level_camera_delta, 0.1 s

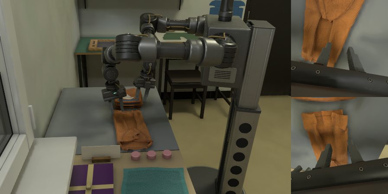R -6 658 1350, -18 98 -9, 91 20 35, 38. L -123 657 1214, 14 99 3, -94 15 -31, 39. Base. Camera 770, 1 43 90, 100 -3 0

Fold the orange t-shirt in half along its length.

R500500500 L501499501 B500500436
